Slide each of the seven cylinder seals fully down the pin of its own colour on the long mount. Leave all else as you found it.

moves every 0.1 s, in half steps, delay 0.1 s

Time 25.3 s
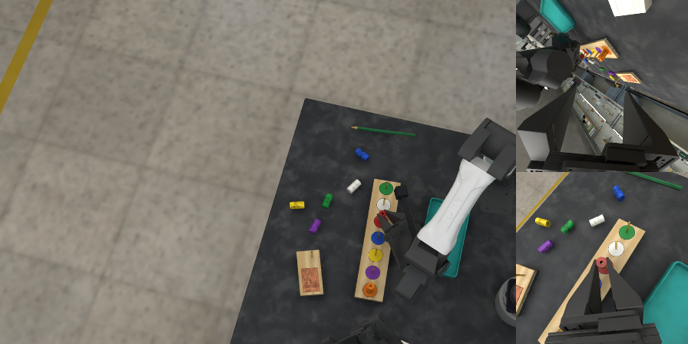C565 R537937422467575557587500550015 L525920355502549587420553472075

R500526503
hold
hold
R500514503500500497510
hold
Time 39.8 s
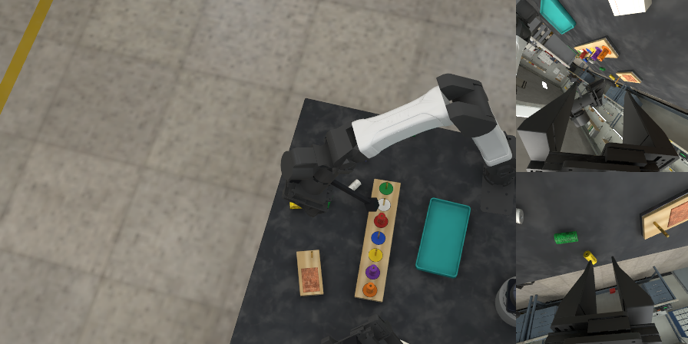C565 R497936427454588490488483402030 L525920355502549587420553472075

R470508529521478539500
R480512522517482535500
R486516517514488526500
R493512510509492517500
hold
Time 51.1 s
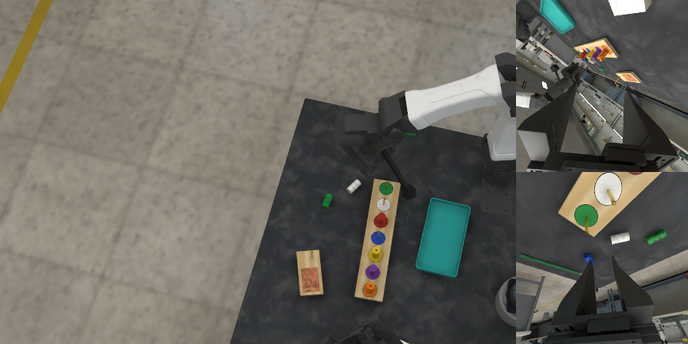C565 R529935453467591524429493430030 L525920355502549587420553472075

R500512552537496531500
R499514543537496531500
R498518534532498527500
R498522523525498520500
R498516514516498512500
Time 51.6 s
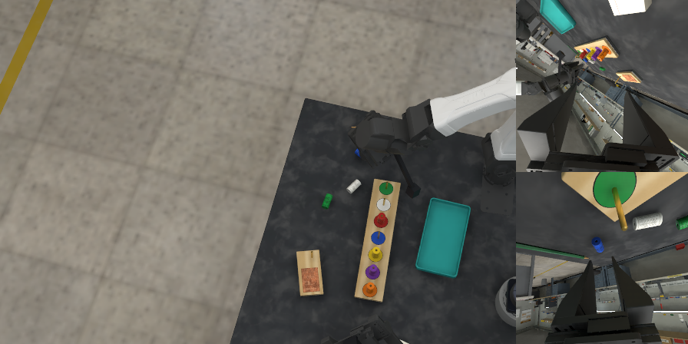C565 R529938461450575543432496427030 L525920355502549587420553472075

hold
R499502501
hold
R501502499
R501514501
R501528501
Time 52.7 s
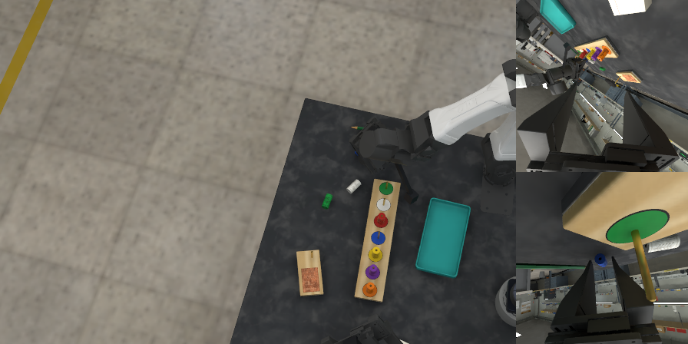C565 R529947462447571546432497426030 L525920355502549587420553472075

hold
R501508499500500500470
hold
hold
hold
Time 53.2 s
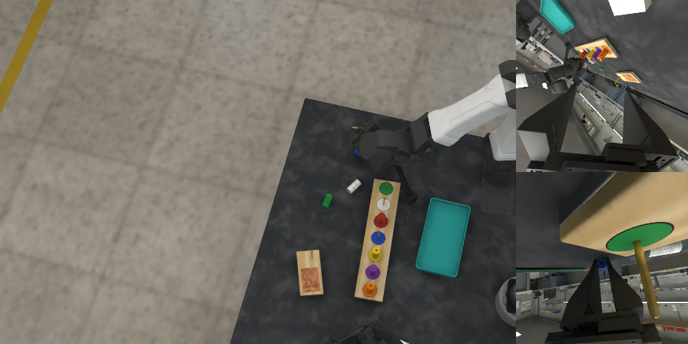C565 R528947462446571546432497426015 L525920355502549587420553472075

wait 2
R506490500504494496500
R506472500510486490500
R504460498516478485500
R498456493521470484500
R498464487523466481500
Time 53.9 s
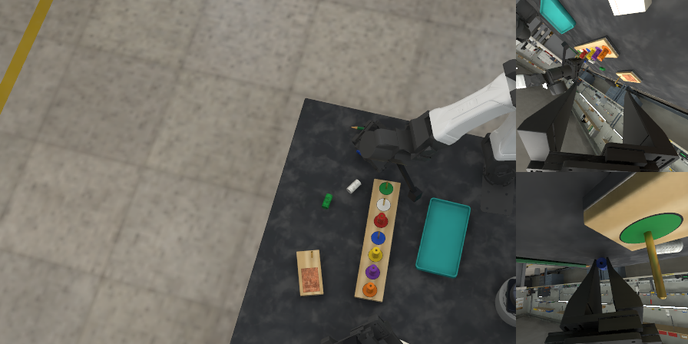C565 R530945462448572546437504422015 L525920355502549587420553472075

R499474483525464479500
R499478477526464478500
R499482475526464478500
R500484470525464476500
R503486470525464476500
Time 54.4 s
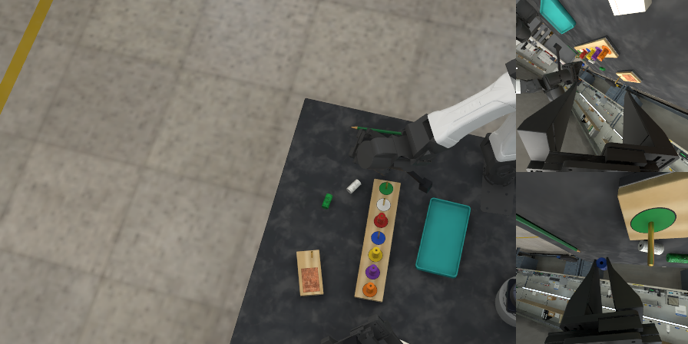C565 R530939458447572545462526412015 L525920355502549587420553472075

R502486469527464476500
R502484469527464476500 L501498501
R500486467527464476500
R500486467526464478500
R502486469526464478500
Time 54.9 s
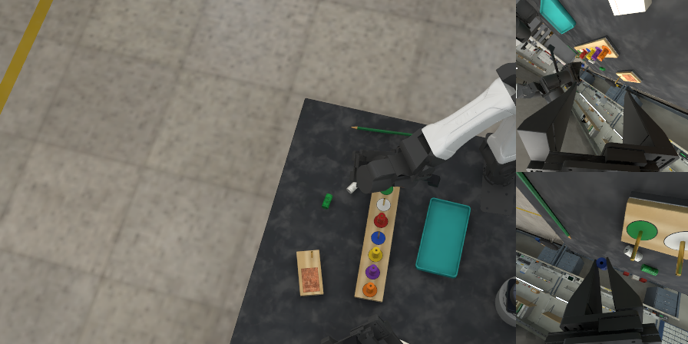C565 R531937452448573544492547412015 L525920356502549587420553472075

R503486470525464476500
R502486469525464476500
R500486467527464476500
R500486467527462476500
R500488470527462476500
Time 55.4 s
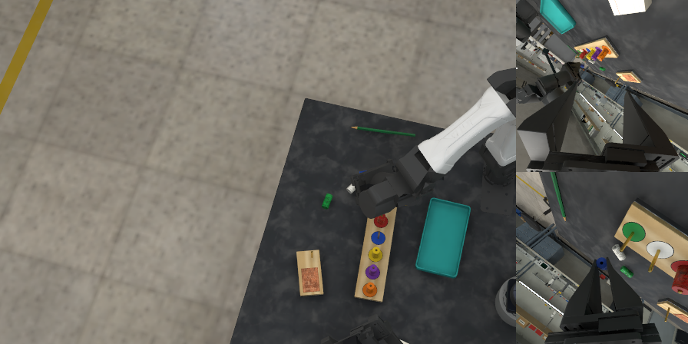C565 R531934445449574544523561424015 L525920356502549587420553472075

R500488470526464478500
R500488470526464478500
R500488470526464478500
R502488469527464476500
R502488469527464476500
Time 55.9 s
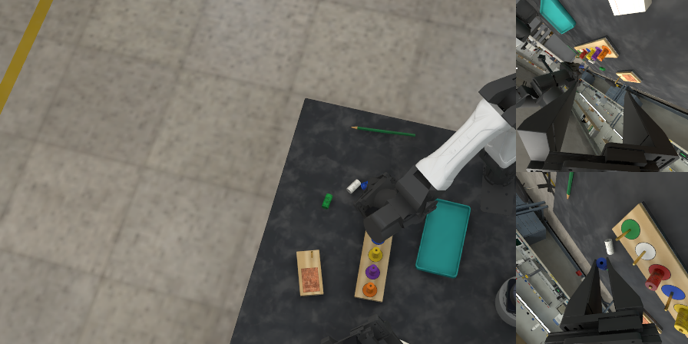C565 R532932438450575544552566446015 L525920356502549587420553472075

R502488469527464476500
R502488469525464476500
R502490469525464476500
R502490469526462478500
R503492467526462478500
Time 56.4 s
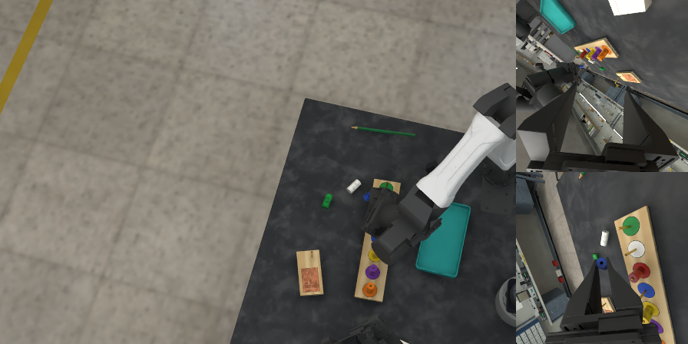C565 R532930432452575545574562475015 L525920356502549587420553472075

R503490467526462478500
R503488467526464478500
R502488469526464478500
R503490470526464478500
R503490470527464476500
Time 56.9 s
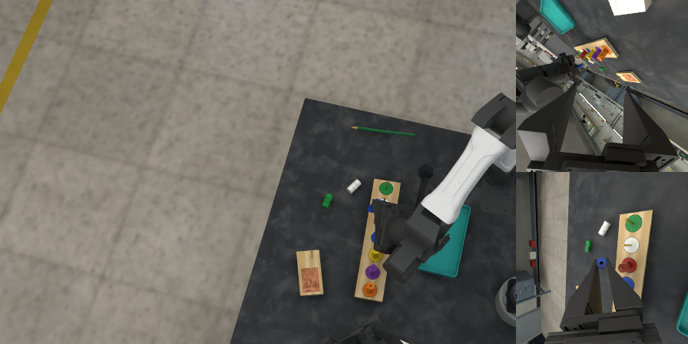C565 R533929425452575545586550508015 L525920356502549587420553472075

R502490469526464478500
R500490467526464478500
R502490469526462478500
R502492469527462476500
R503492470527462476500
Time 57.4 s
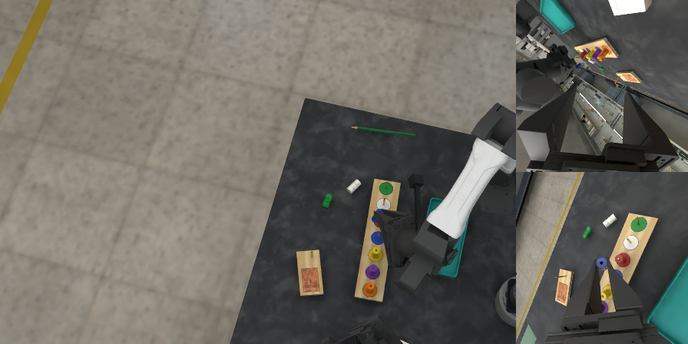C565 R534927419453575547587530539015 L525920355502549587420553472075

R502492474526464478500
R501494479525464479500
R499504486521470481500
R498514490518476484500
R500514494512484490500
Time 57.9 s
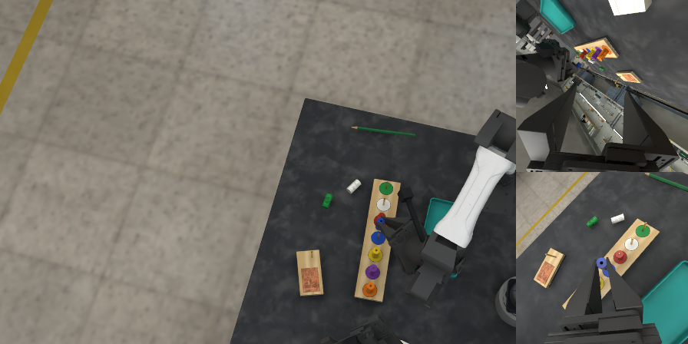C565 R535926414453574548577508564015 L525920355502549587420553472075

hold
hold
hold
R501512499
R501520496501500499500
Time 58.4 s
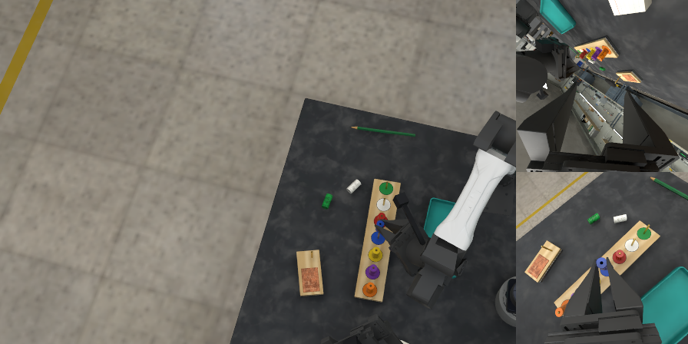C565 R534928413453574548573502569015 L525920356502549587420553472075

R500520497
R500512497500500497500
R501506499
hold
hold
R503506497
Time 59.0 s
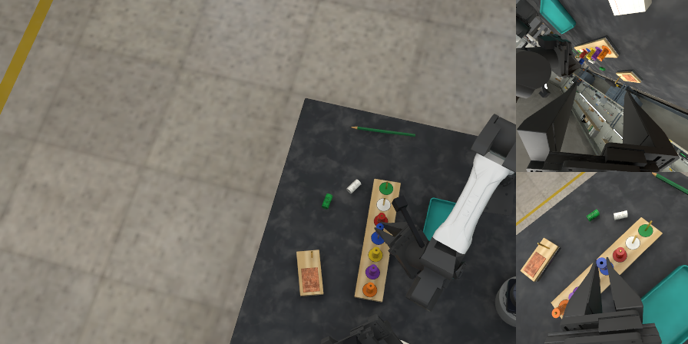C565 R534930412454574548573501569015 L525920356502549587420553472075

R503510497
R503520500
R503528500
R501526499
hold
hold
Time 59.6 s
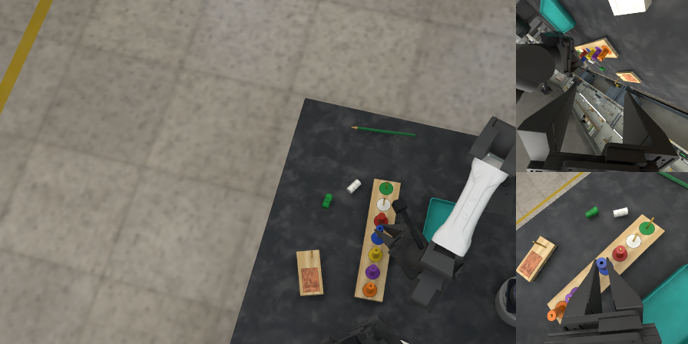C565 R535934412454574548573500569015 L525920356502549587420553472075

R501506499
R501508499499500499509
R503518497
R503528497497498500500
R500538500
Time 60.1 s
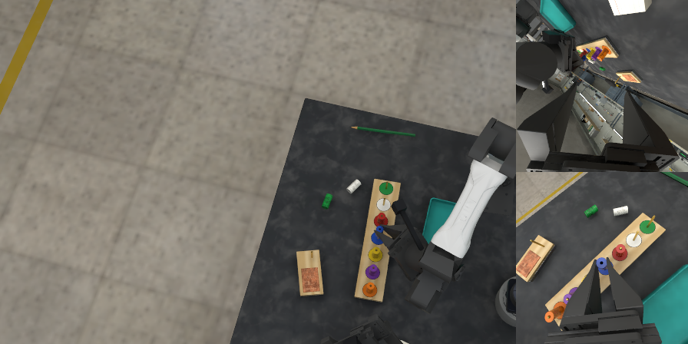C565 R535935412454574548573500569015 L525920356502549587420553472075

R500538500
R501532499
R501524501
R503516500
hold
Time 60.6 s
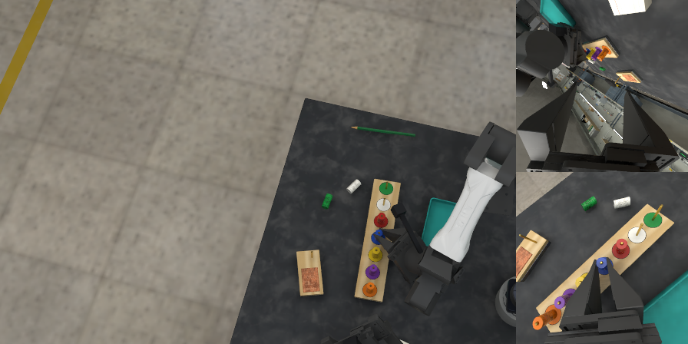C565 R534940412453575547572502569015 L525920356502549587420553472075

hold
R501514501498500496510
hold
R503514503500500497500
hold
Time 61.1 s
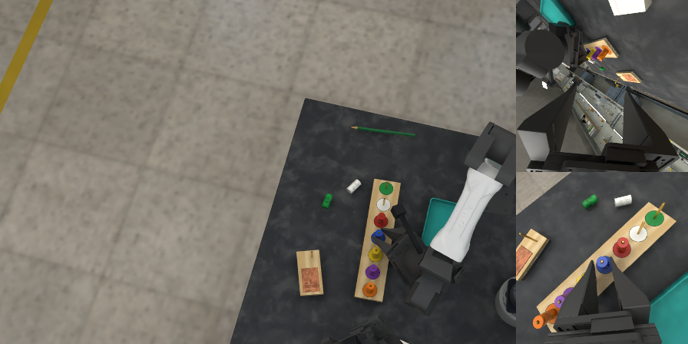C565 R534941412453575546572502569025 L525920356502549587420553472075

hold
hold
R507484496499502499500
R511464491494504497500
R507452496484510496500
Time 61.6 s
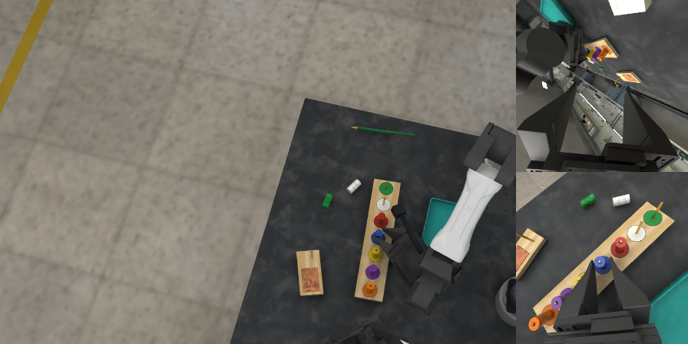C565 R535940412454575547572501569025 L525920356502549587420553472075

R501454499474514495500
R494464503464518494500
R485476510460520493505
R477484519457524493500
R471488522456524492500
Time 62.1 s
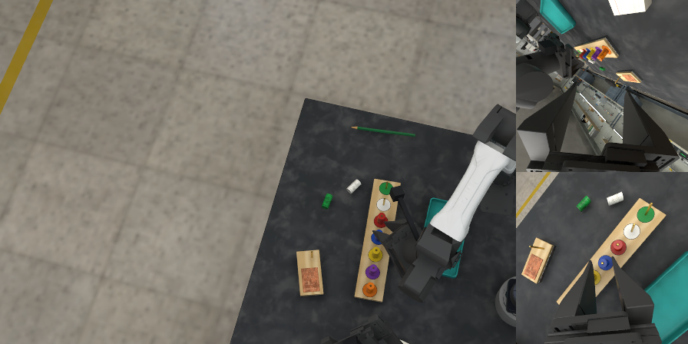C565 R534933413462586535580511559030 L525920356502549587420553472075

R470490524456524492500
R468490525456522492500
R468494525456522495500
R468496525456522495500
R467500527456522495500
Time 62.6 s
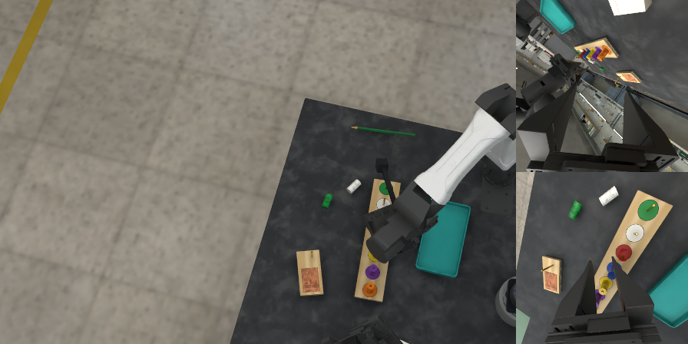C565 R527932419473596510590522536030 L525920356502549587420553472075

R469504531456522492500
R469504531456524492500
R470504532456524492500
R469502531457522493500
R464500532457522493500
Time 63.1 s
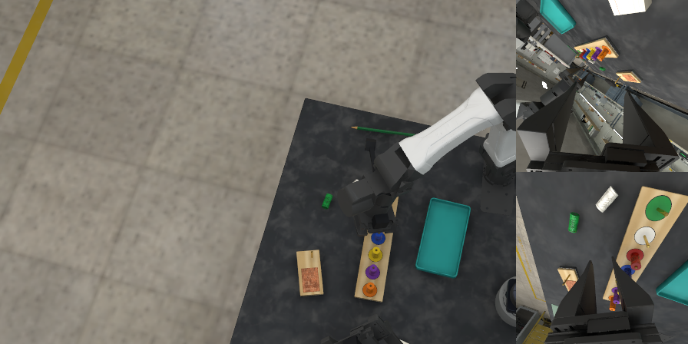C565 R522934425478597486596524515030 L525920356502549587420553472075

R463500531457522493500
R460504531457524493500
R461508530457524493500
R461510530457524493500
R464508530457524493500
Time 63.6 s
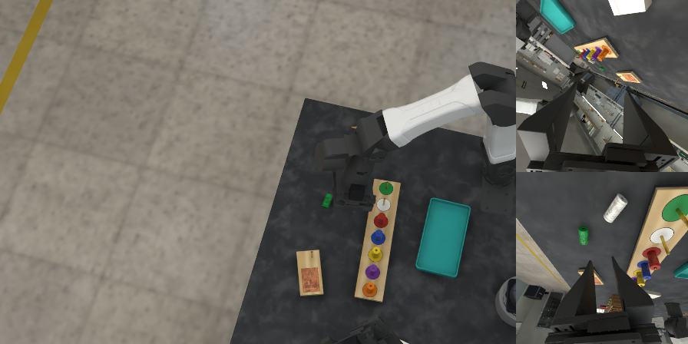C565 R514935432479589460598519491030 L525920356502549587420553472075

R467506527457524493500
R470506521456524492500
R474510517457522493500
R481516512463520493500
R486520509472516495500
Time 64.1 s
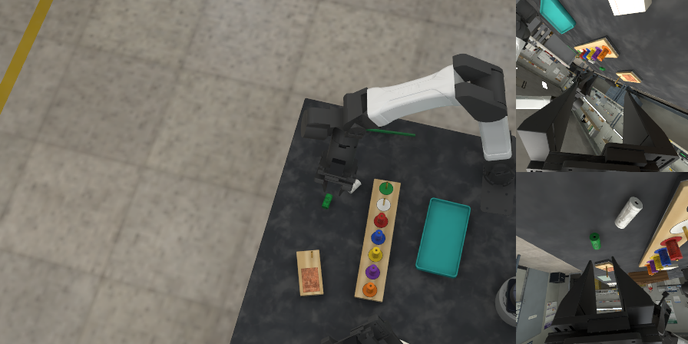C565 R508937437475575438595507471030 L525920356502549587420553472075

R493518504481510496500
hold
hold
R501506501
R501508501
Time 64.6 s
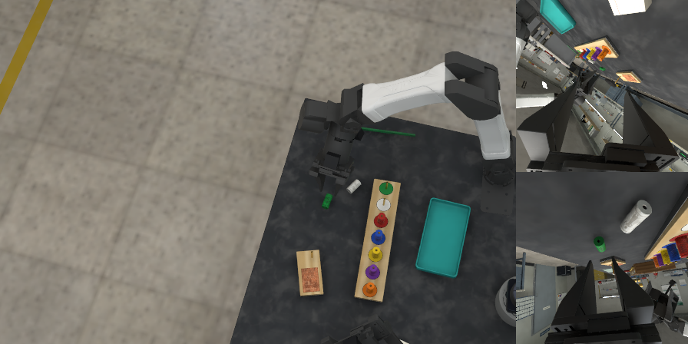C565 R507939437473569433594503465030 L525920356502549587420553472075

R501520501499502499500
R503530500
R503540500499502499500
R501540501
R501532501
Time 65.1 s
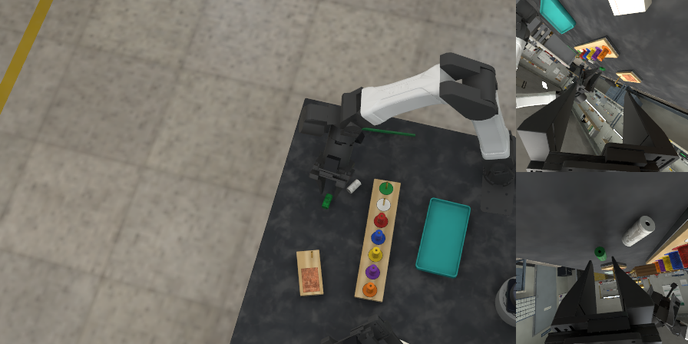C565 R507944437472569433594503465030 L525920356502549587420553472075

R500524500
hold
hold
hold
R501506501499502499470
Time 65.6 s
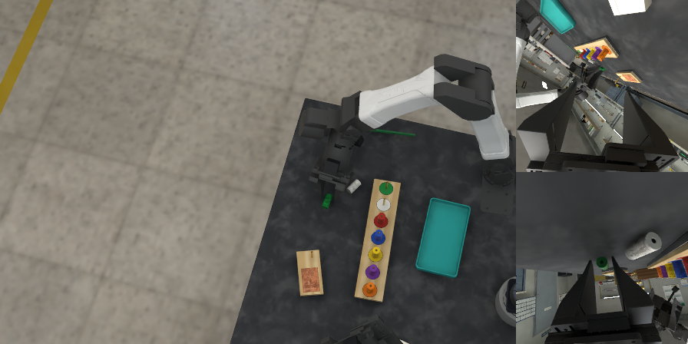C565 R507947438472568433593503465030 L525920356502549587420553472075

hold
hold
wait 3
R503490500508498500500
R503474500517494499500
R503464503528488502500
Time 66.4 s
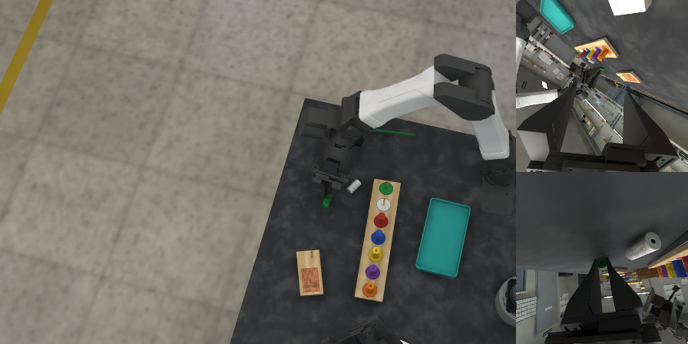C565 R507946437472569433593503465015 L525920356502549587420553472075

R504460501537484504500
R511462502543480507500
R523466505546480507500
R531470507545480504500
R537470507545480504500
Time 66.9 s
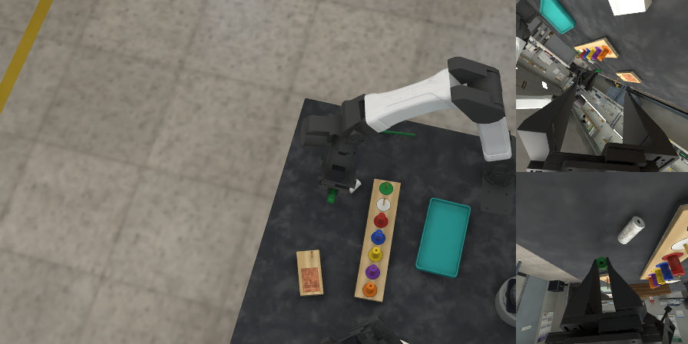C565 R510940438478584450597512477015 L525920356502549587420553472075

R541474506545480504500
R544476505547480505500
R546480507545480504500
R544478508545480504500
R544478508545480504500
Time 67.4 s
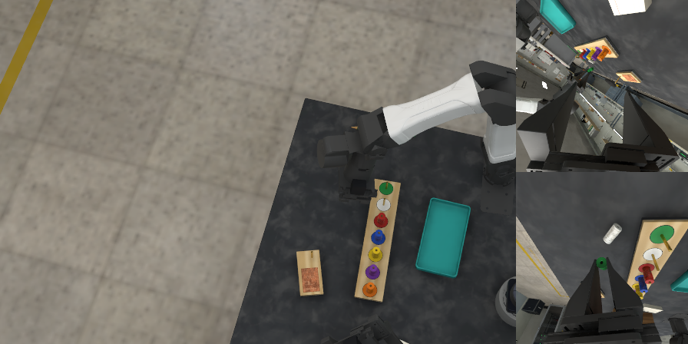C565 R518935439481596478598519496015 L525920356502549587420553472075

R544478505545480504500
R543478504545480504500
R541480506545478504500
R541480506545478504500
R541482506545480504500
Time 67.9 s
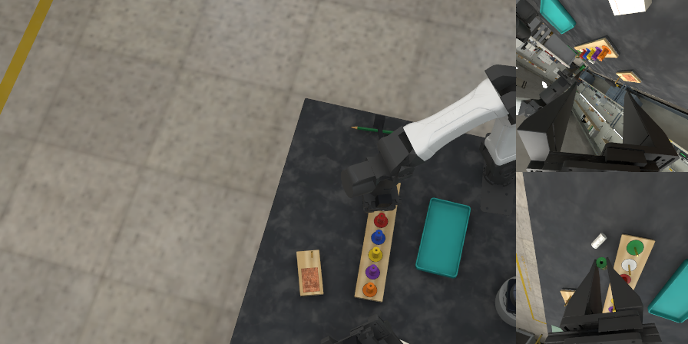C565 R527931440479598507597519517015 L525920356502549587420553472075

R541482506547480505500
R540482507547480505500
R539484509547480505500
R536486509545482504500
R529490507545482504500
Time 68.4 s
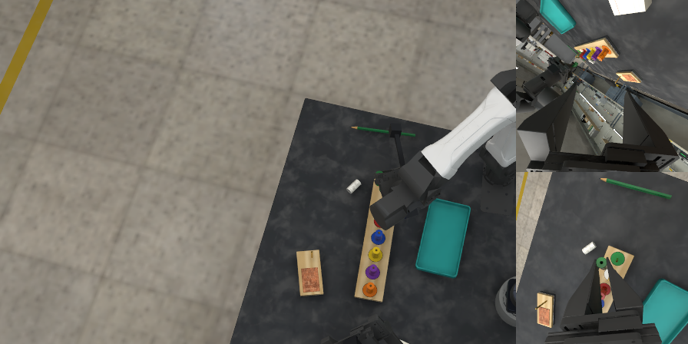C565 R536928441473590536592513537015 L525920355502549587420553472075

R523494505545482504500
R514506502540484504500
R510516501531486502500
R504514501520492502500
hold
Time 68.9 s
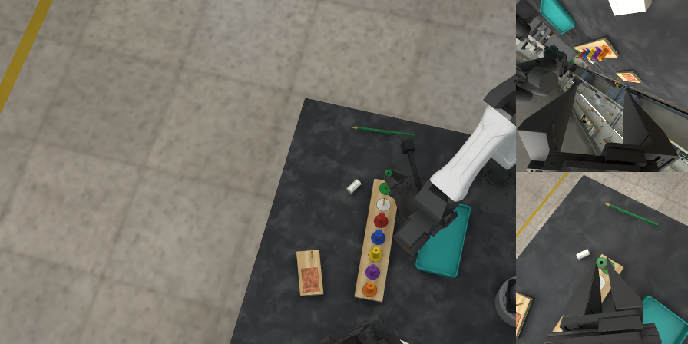C565 R541928442466575556587502550015 L525920356502549587420553472075

R500502500504498501500
hold
R500502500
R497512500
R497522500500500500500
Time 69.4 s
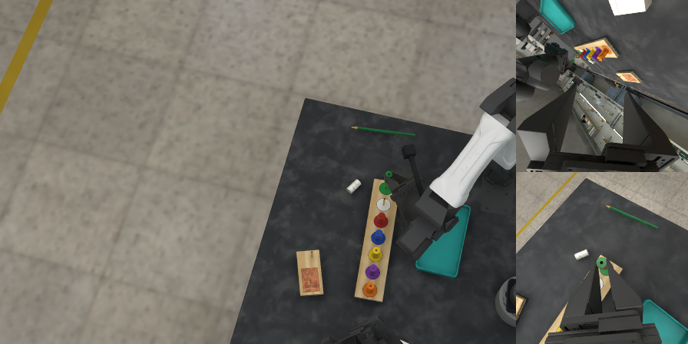C565 R541929442465573558586500551015 L525920356502549587420553472075

R499532499
R499532499500498500500
R500526503
hold
hold
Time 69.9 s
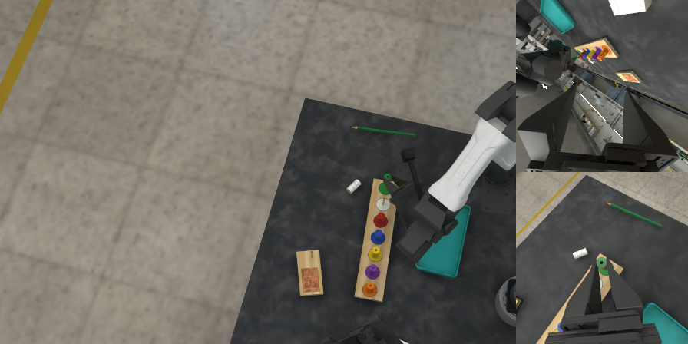C565 R541934442464572559585501552015 L525920356502549587420553472075

hold
R500522500498500496509
R500534500497500494500
R501538499
R501536499
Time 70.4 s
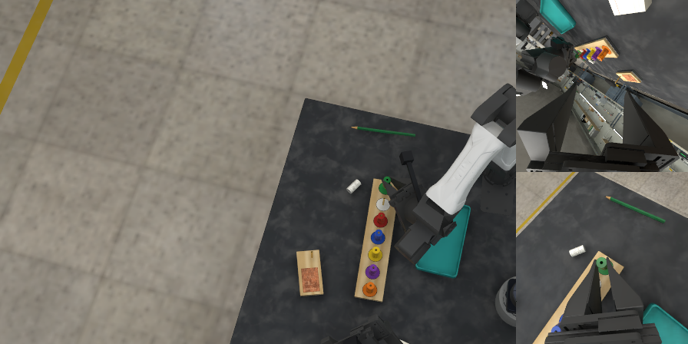C565 R541937442465573558585500552015 L525920356502549587420553472075

R501532499
R500528500
hold
R501516499
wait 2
R501516499497500497510
hold
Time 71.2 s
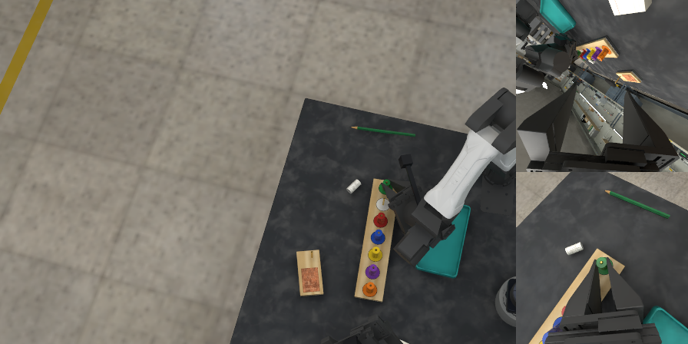C565 R540941442464573558585500552015 L525920356502549587420553472075

hold
hold
hold
hold
R507490496499502499500
R511470488496504499500
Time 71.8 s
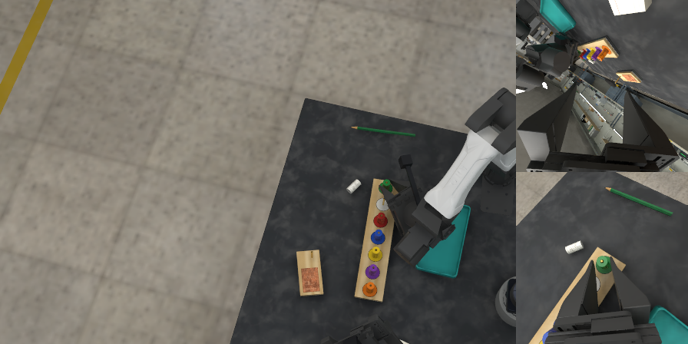C565 R540941442464574557585501552025 L525920356502549587420553472075

R508458488486510501500
R502456489475516504500
R497464492465520506500
R493470499461524504505
R487480505459526506500
